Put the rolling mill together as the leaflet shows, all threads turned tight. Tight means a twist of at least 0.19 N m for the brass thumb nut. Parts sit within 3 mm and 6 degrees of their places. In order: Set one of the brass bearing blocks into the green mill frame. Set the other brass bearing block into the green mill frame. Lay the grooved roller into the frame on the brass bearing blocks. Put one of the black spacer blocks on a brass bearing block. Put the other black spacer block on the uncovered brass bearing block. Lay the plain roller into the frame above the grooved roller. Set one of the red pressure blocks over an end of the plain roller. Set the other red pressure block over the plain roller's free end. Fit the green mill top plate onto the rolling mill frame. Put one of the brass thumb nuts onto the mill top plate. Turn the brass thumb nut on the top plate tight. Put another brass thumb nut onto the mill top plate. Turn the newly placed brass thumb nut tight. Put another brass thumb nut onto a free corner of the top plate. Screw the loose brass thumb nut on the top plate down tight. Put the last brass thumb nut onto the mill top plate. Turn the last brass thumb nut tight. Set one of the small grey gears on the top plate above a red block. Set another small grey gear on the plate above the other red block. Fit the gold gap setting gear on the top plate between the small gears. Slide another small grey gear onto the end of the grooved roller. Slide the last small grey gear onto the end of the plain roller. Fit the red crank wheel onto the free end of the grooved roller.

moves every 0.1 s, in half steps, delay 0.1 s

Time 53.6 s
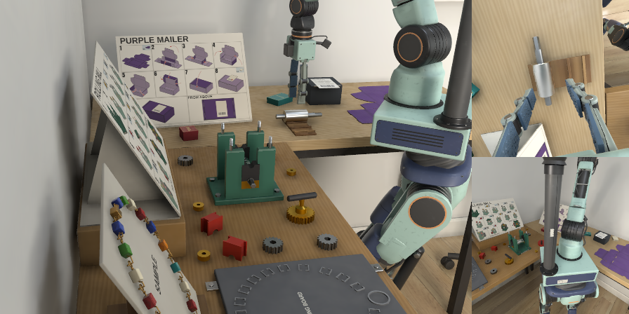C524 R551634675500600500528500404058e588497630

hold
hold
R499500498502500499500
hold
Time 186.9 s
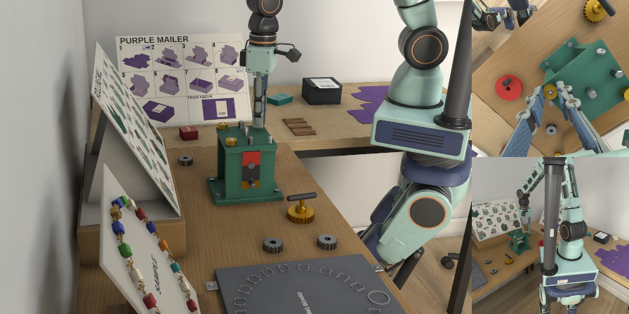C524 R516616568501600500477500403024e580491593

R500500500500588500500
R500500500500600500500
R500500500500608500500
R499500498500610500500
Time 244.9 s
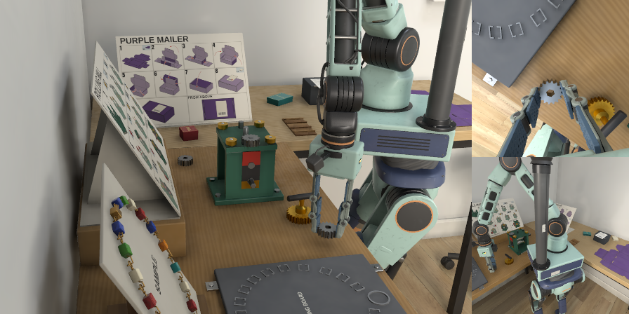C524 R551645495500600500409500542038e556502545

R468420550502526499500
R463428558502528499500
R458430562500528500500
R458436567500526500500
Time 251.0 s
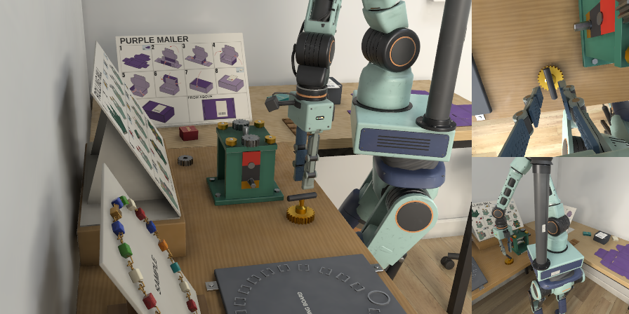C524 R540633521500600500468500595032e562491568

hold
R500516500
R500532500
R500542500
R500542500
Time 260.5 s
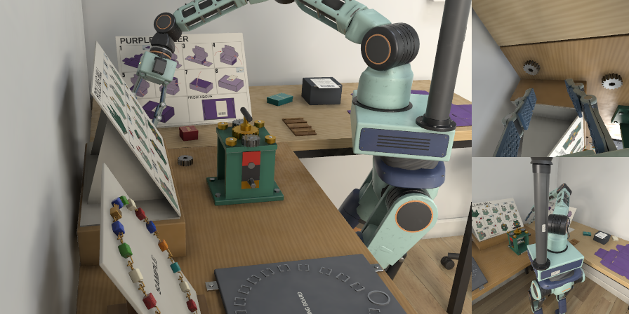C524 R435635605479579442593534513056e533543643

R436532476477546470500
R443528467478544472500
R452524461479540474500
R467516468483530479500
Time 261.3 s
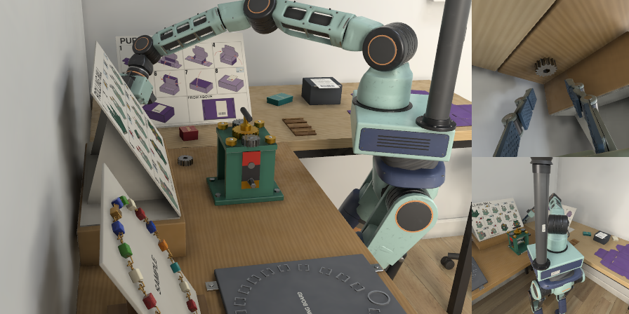C524 R419643595474571434593500463056e519562632

hold
hold
hold
Re491488484
Re487480473
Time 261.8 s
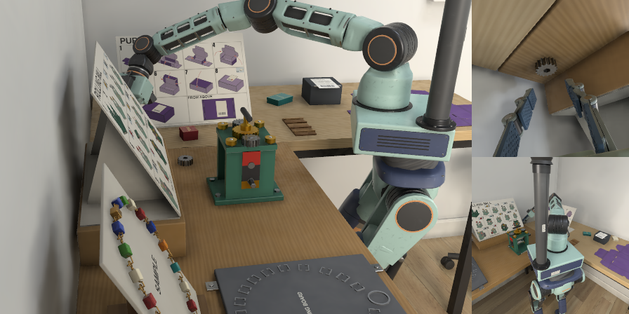C524 R419643595474570434593500463056e519562632

Re486480471
Re487484473
Re489486474
Re487490473
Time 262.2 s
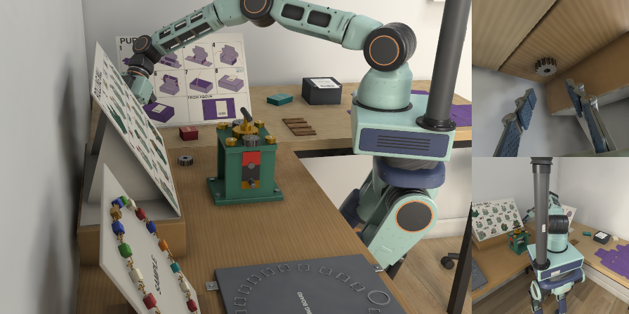C524 R419643595474571434593500463056e516558626

Re488494477
hold
hold
hold
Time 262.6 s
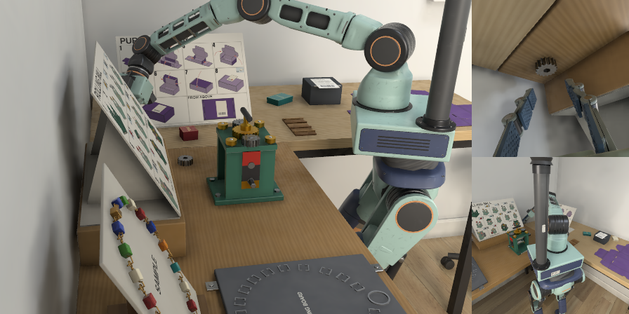C524 R419643595474571434593500464056e515556622

R502514499499500498494
R502530499
R502540499
R502542499
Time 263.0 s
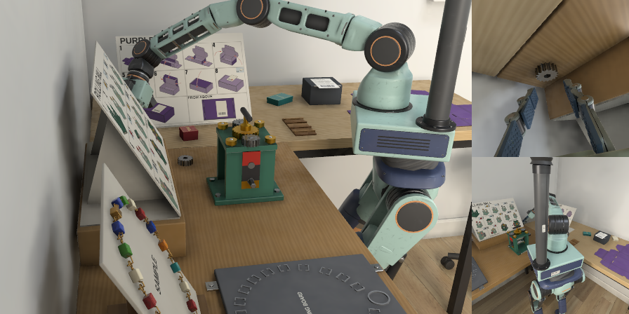C524 R419647595475571434593499464050e514559622

R500532500
R500524500
R500512500
hold
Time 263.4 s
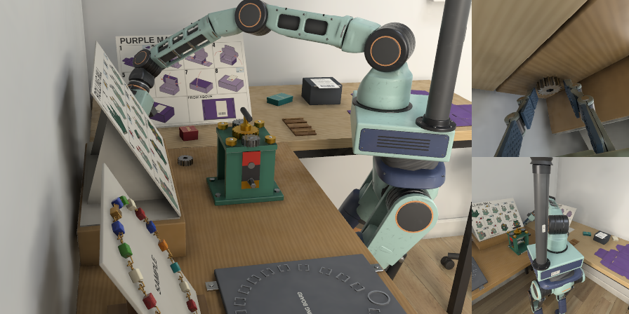C524 R419654595475571434593499464050e513564622

hold
R500500500500500500460
R500500500500500500460
R500500500500500500460
R500498500500500500461
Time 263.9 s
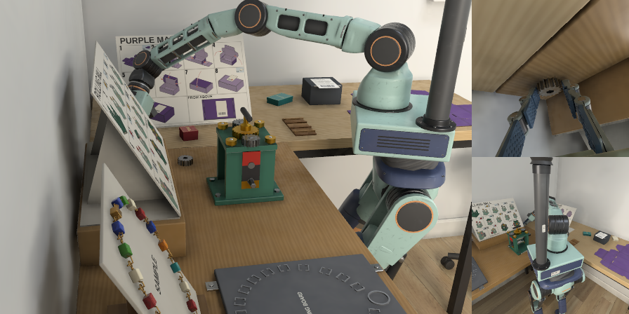C524 R419654595475571434593499464039e513564622

hold
hold
hold
hold
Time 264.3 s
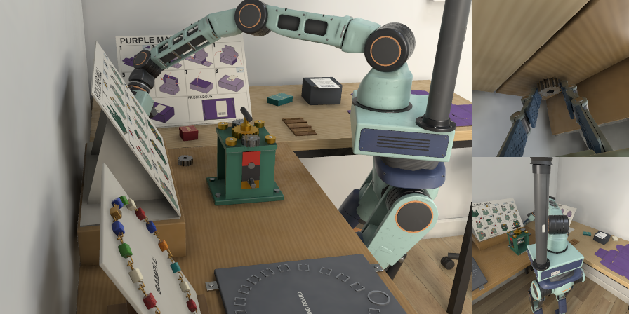C524 R419654595475571434593499464038e513564622

R500488506502492504500
R502474516504484509500
R508468531507472517500
R515464541510460524500
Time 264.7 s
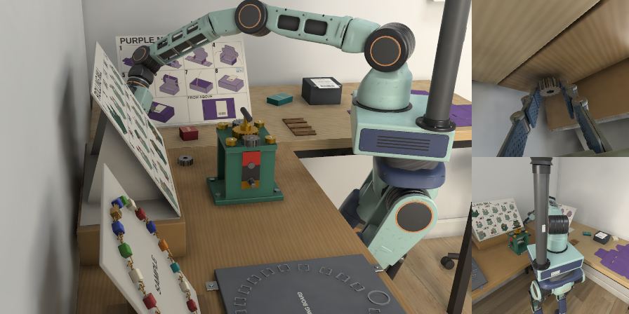C524 R420650597477571433596505472038e513565622

R522462543510452530500
R530460537510450530500
R538456530509448533500
R543454521507448532500
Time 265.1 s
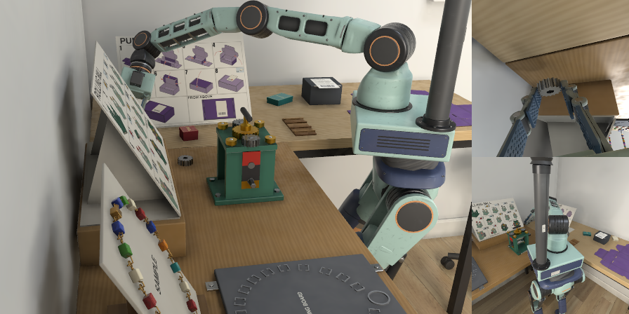C524 R425642606485572432596528509038e515566625

R548456513506448530500
R550460506507448532500
R554462500505448533500
R557464496502448532500
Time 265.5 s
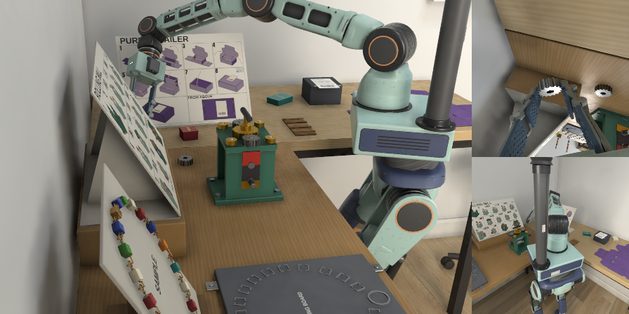C524 R435633608494573432575548545038e518556629

R559466491499448530500
R557470487499448530500
R557472481498448531500
R557476481496448532500
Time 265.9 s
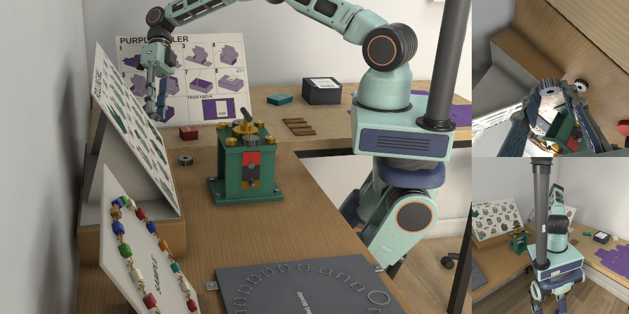C524 R448626606503573431539562568038e524543632

R559478480494448533500
R558480478493450531500
R559484476493448531500
R561488475491448532500
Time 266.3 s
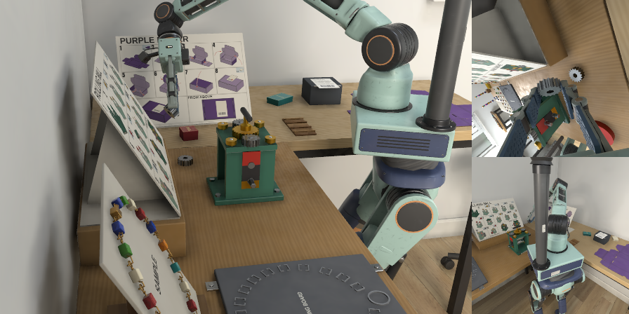C524 R461621602512571431494570571038e530534634

R561490475489450532500
R561492475489448532500
R561498475489448531500
R560502473486448529500
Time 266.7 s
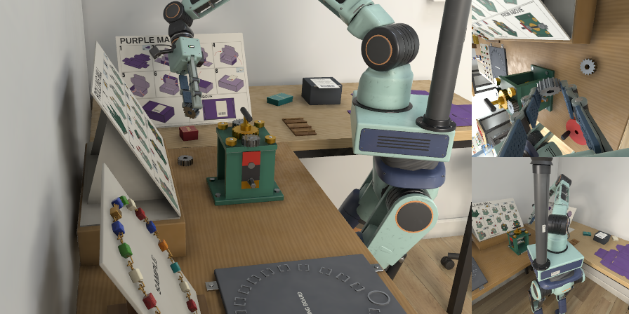C524 R474619596521571432452568556038e537528636

R558508474482450531500
R559512476482450531500
R556520479482452529500
R556526479480450530500
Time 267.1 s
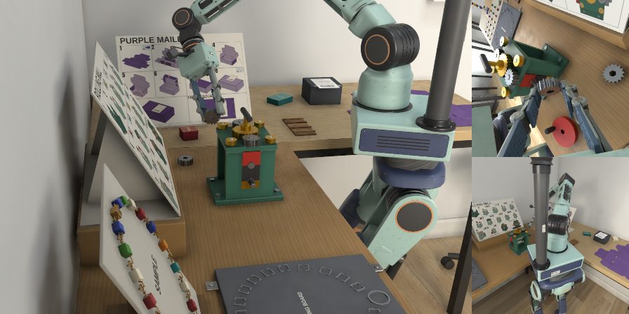C524 R487621590530568434421557523038e541526640

R550532486480454530500
R541532490483460526500
R529526492486468519500
R520522496490478513500
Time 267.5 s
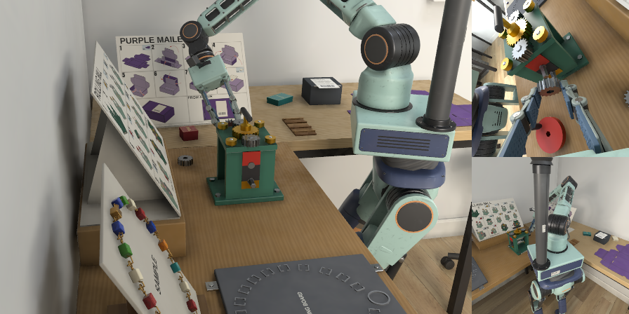C524 R498628587538566435409540488038e543530645

R511512500494490507500
hold
hold
hold
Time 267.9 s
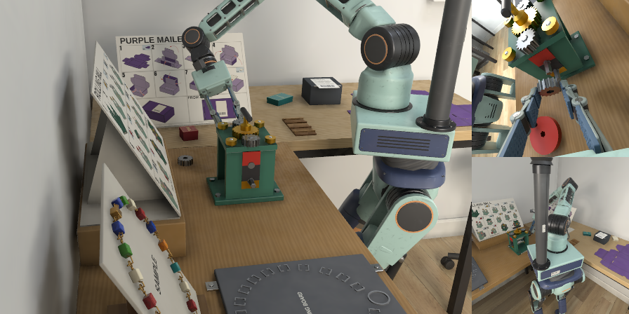C524 R500630587539566435408535480038e543533647

R500520496
R501544491501498502500
R501554487
R502552484
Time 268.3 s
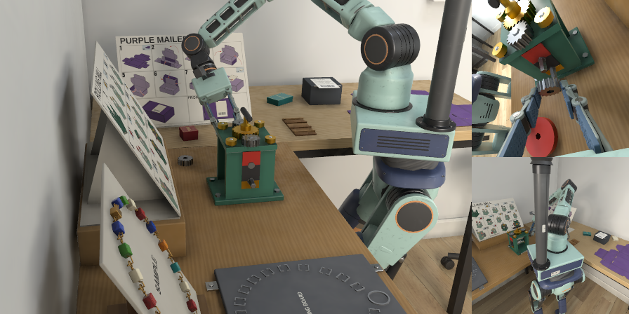C524 R500637586539566436409535479038e541536647

R504534483
R505512481
R505502481
R503500481
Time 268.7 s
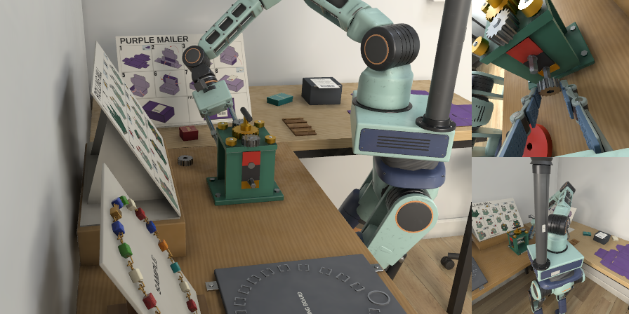C524 R501643581539566436408535479038e539540647

R504498479
R505498476
R504498479
R503500481
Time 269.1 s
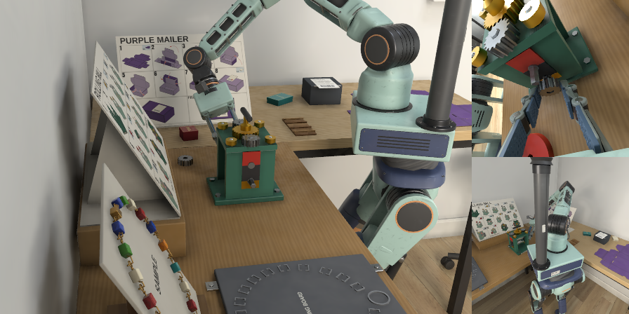C524 R502643577539566436408534479038e538539645

R502500488
hold
hold
R500500500500502500510
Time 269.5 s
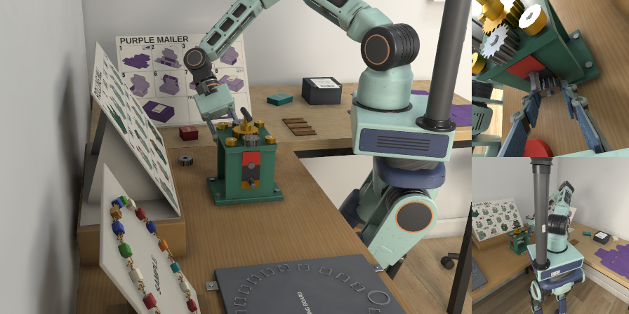C524 R502643575539566436408534479038e537539645

hold
hold
hold
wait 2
R493490520
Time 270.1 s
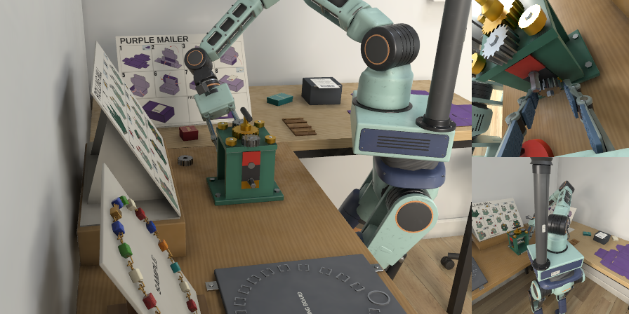C524 R502643575539566436408535480048e538538645

R486482540502502499500
R484482541510516492500
R489486526517532484500
R492488516522542480500
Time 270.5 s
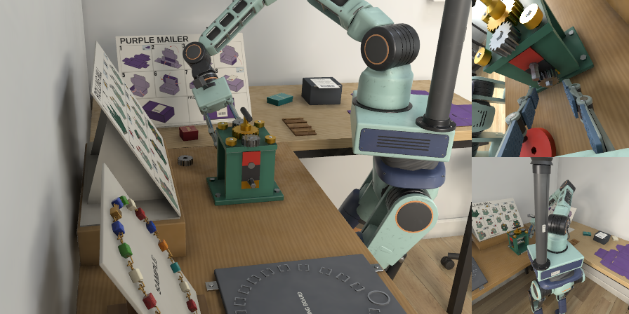C524 R500640581537567436408537486048e539536645

R491490515522548476500
R491494515521552476500
R491494515519552477500
R489494515516552476500
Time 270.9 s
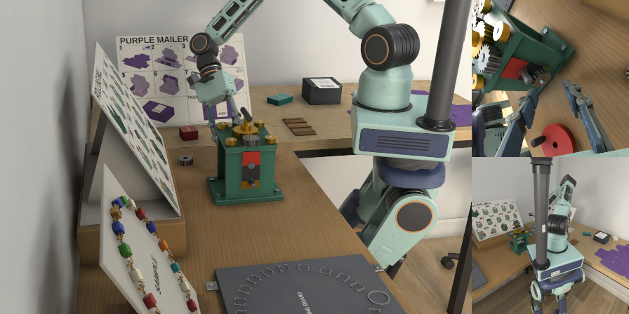C524 R498638585526572436418552525048e543527642

R487496516516552476500
R489498515514552477500
R488498513512554478500
R486500514511554478500
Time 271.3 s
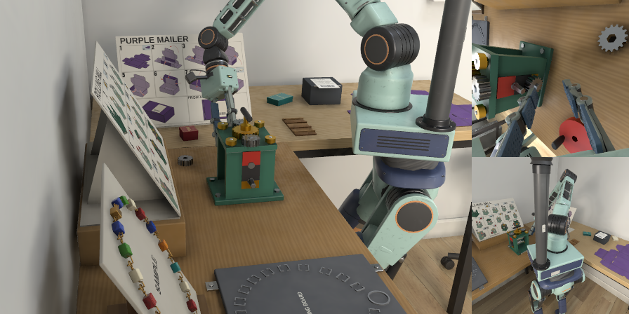C524 R495637588514577437446559560048e546519638

R486500514510554477509
R486502514508554477500
R486502512504552479500
R486502512502554480500
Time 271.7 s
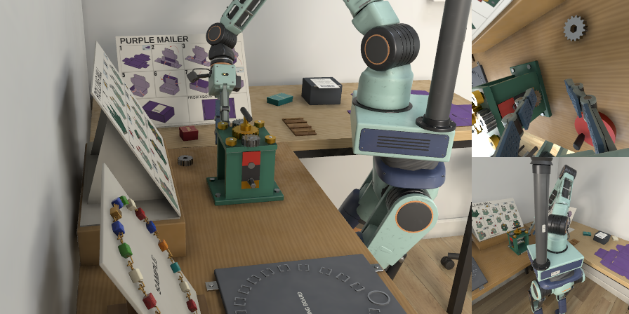C524 R492637591502580440486560579057e548514634

R483504511502556480500
R485504511501556480500
R485504511499556481500
R482504509497556482500
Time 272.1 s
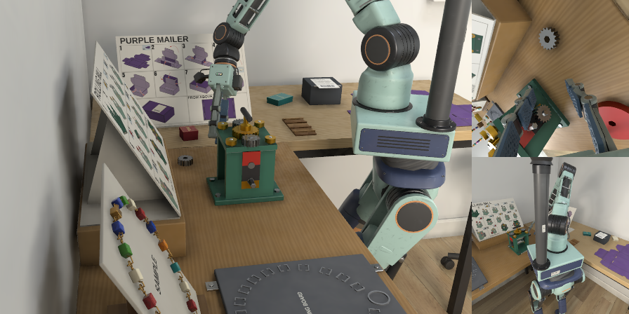C524 R489638594490581443529558576057e550511631

R481506508497554482500
R483506507494556481500
R481506508491558482500
R483506507489556485500
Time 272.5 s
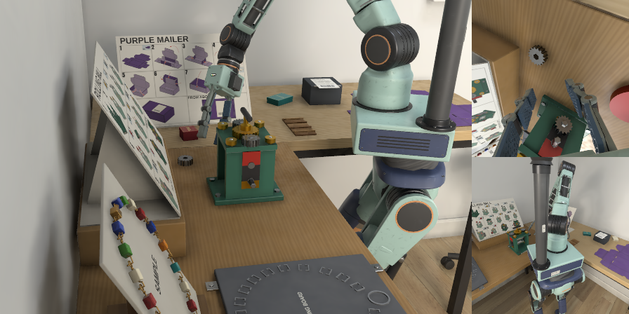C524 R485639596478582447566552554057e550508629

R483506505489556485500
R482506503488554486500
R481506501486556486500
R481506501483556485500
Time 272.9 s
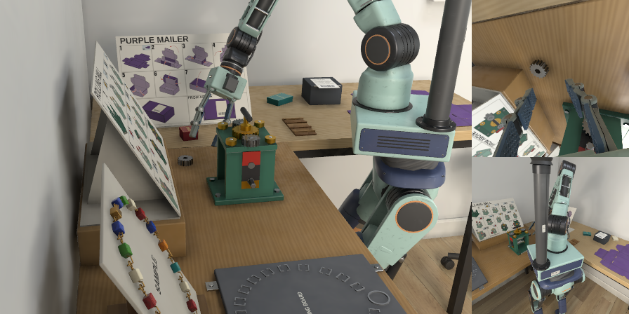C524 R481640597466581452587546516057e551508629

R482506499481554486500
R481506497480554489500
R481504497481552490500
R486504497482544492500
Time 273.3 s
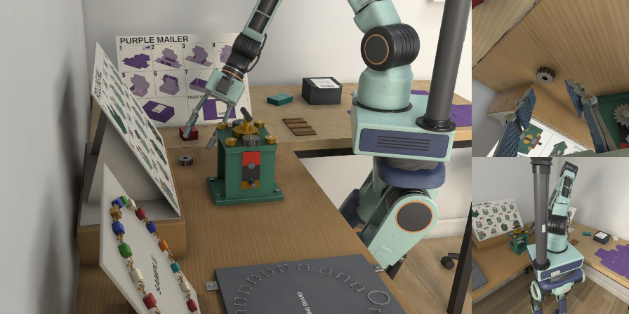C524 R477642596456579457589535472057e553510634

R488502496485534495500
R491502495485530495500
R489502494483534494500
R482502492478544494500
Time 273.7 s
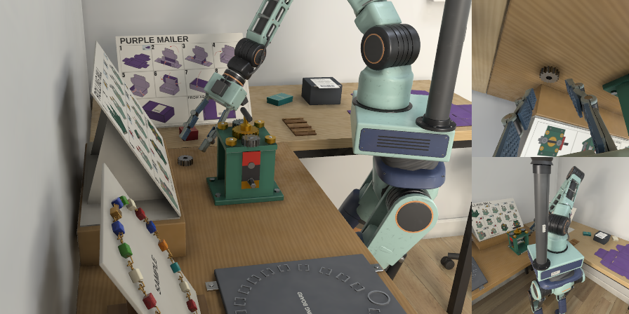C524 R475643596448577462579525444057e556515642

R483500494474550495500
R484500493474550495500
R487500495477542496500
R490502496481532497500
